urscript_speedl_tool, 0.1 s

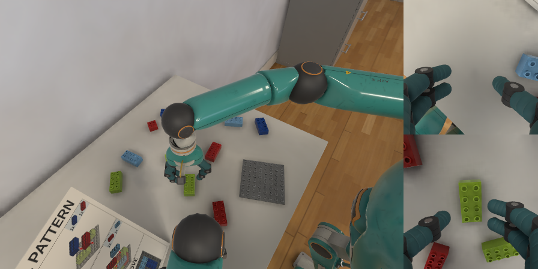R -68 575 302, -2 100 -1, -100 -2 1, 41, tips 0 -32 145, 12 27 146, -12 27 146. L -20 575 72, 1 100 -3, -26 4 97, 46, tips 0 34 145, 12 -30 147, -12 -30 147. Base. Camera 640, -4 79 62, 100 5 0

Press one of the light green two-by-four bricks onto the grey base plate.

speedl(in_tool([0.000, 0.000, 0.000, 0.00, 0.00, 0.00]), a=5) # right
rq_move(162) # right
set_thumb([0.000, 0.000, 0.000]) # right
set_index([0.000, 0.000, 0.000]) # right
set_middle([0.000, 0.000, 0.000]) # right
speedl(in_tool([0.000, 0.000, 0.000, 0.00, 0.00, 0.00]), a=5) # left
rq_move(165) # left
set_thumb([0.000, 0.000, 0.000]) # left
set_index([0.000, -0.033, 0.006]) # left
set_middle([0.000, -0.033, 0.006]) # left
set_base([0.000, 0.000, 0.00])
